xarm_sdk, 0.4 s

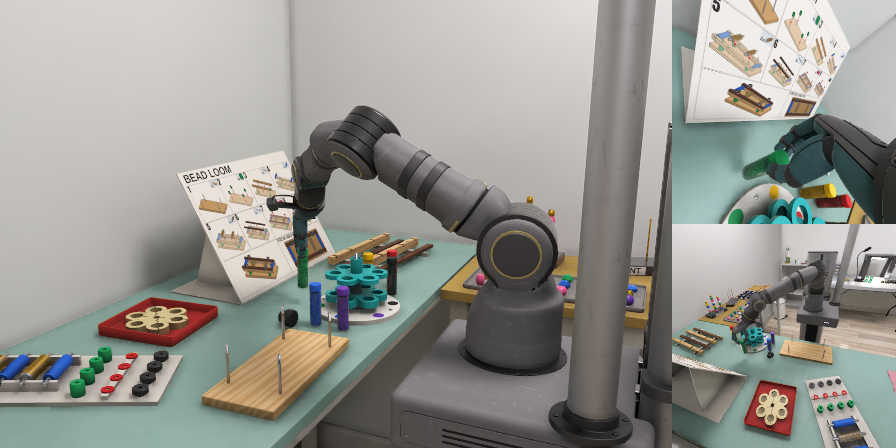R 565 -293 118, 1 0 -100, 55 -83 1, 17, tips 13 25 104, 18 53 105, 3 55 105. Base. Camera -102 894 501, 43 -87 -23, -90 -44 -1
arm.set_servo_cartesian([565.3, -293.4, 118.5, 179.7, -0.4, 33.6])
arm.set_gripper_position(176)
arm.move_thumb(12.6, 24.7, 103.9)
arm.move_index(18.0, 53.5, 104.9)
arm.move_middle(3.5, 54.6, 105.1)
base.move(0.0, 0.0, 0.0)

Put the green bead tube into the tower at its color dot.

arm.set_servo_cartesian([523.3, -289.5, 183.2, 180.1, -0.3, 37.7])
arm.set_gripper_position(22)
arm.move_thumb(13.6, 36.0, 100.6)
arm.move_index(17.6, 45.9, 102.8)
arm.move_middle(3.6, 51.0, 103.7)
base.move(0.1, 0.0, 0.0)
